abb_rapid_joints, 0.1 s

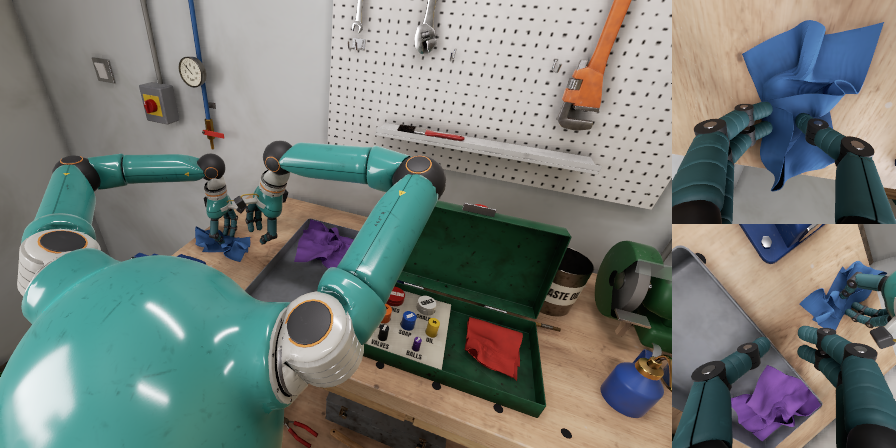R joints 129 48 -84 109 109 -65 33, 420 53 141, 7 31 -95, 58 76 29, 28, tips 0 -23 146, 12 22 146, -12 22 147. L joints 96 70 -70 104 -90 85 -122, 511 226 24, 6 0 -100, -100 -3 -6, 24, tips 0 21 145, 12 -20 147, -12 -20 147. Torso joints 427. Base. Camera -237 -329 665, 81 22 -55, 30 -95 5
T_ROB_R: MoveAbsJ [128.6,48.5,-83.9,108.8,109.0,-65.0,32.8], vmax, fine, tool0;
T_ROB_R: g_MoveTo 28.5;
T_ROB_R: Set_thumb [0.0,-23.4,145.8];
T_ROB_R: Set_index [11.5,22.4,146.4];
T_ROB_R: Set_middle [-11.5,22.0,146.7];
T_ROB_L: MoveAbsJ [96.0,70.2,-70.2,104.4,-89.6,85.1,-122.3], vmax, fine, tool0;
T_ROB_L: g_MoveTo 23.7;
T_ROB_L: Set_thumb [0.0,20.8,145.4];
T_ROB_L: Set_index [11.5,-20.1,146.7];
T_ROB_L: Set_middle [-11.5,-20.0,146.8];
Set_torso [426.7];
Set_base [0.0,0.0,0.0];

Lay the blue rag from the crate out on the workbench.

T_ROB_R: g_MoveTo 28.6;
T_ROB_R: Set_thumb [0.0,-23.0,145.9];
T_ROB_R: Set_index [11.5,22.9,146.5];
T_ROB_R: Set_middle [-11.5,22.8,146.8];
T_ROB_L: MoveAbsJ [95.5,70.0,-70.4,104.3,-90.0,84.7,-122.3], vmax, fine, tool0;
T_ROB_L: g_MoveTo 24.3;
T_ROB_L: Set_thumb [0.0,21.7,145.5];
T_ROB_L: Set_index [11.5,-20.0,146.7];
T_ROB_L: Set_middle [-11.5,-19.9,146.9];
Set_base [0.0,-0.1,0.0];
